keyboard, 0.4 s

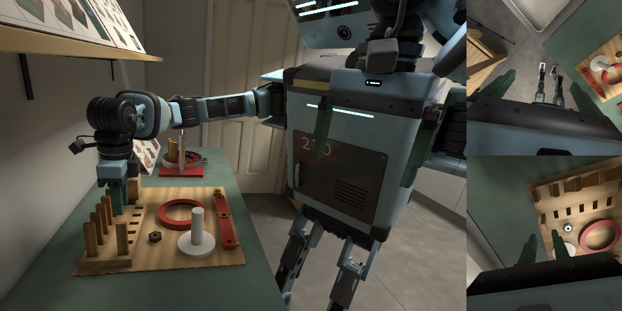R -234 319 495, 0 100 0, -16 0 99, 30. L 186 110 323, 0 100 0, -69 0 72, 110. Base. Camera 494, 3 34 94, 100 -8 0

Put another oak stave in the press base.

R> f11 s1
